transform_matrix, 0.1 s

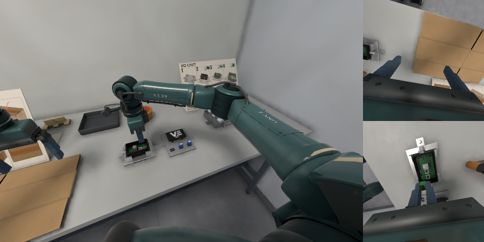R 509 -17 100, -1 -1 -100, 100 0 -1, 13. L 464 274 158, 0 0 -100, 0 100 0, 110. Base. Camera 110 -32 466, 73 -29 -61, -37 -93 0
right matrix: 0.001 1.000 -0.010 0.509 1.000 -0.001 -0.014 -0.017 -0.014 -0.010 -1.000 0.100; gripper: 0.013
left matrix: -1.000 0.000 0.000 0.464 0.000 1.000 0.001 0.274 0.000 0.001 -1.000 0.158; gripper: 0.110
base: 0.000 0.000 0.000

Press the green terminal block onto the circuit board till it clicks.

right matrix: 0.000 1.000 -0.003 0.520 1.000 0.000 -0.011 0.028 -0.011 -0.003 -1.000 0.093; gripper: 0.007
left matrix: -1.000 0.000 0.000 0.464 0.000 1.000 0.000 0.274 0.000 0.000 -1.000 0.158
